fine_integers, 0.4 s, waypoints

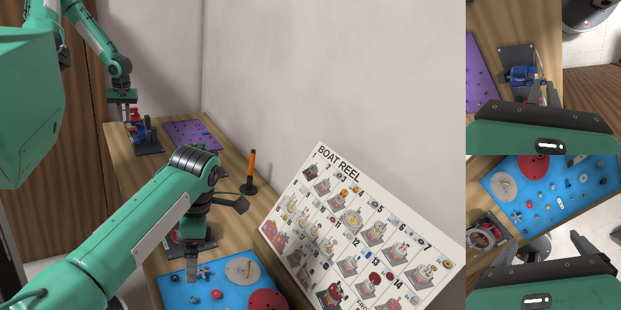R 517 -256 998, 0 0 -100, 0 -100 0, 110. L 214 514 937, 0 0 -100, -100 -8 0, 14. Base. Camera 530 -764 1536, 9 86 -50, 100 -6 8
51734,-25603,99844,-31410,4,36,11000,21443,51410,93701,23031,-21362,-21,1447,0,0,0

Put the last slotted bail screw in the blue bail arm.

51738,-25617,99839,-31401,4,40,11000,25313,55262,95748,26287,-17225,-48,1447,2,-2,-3
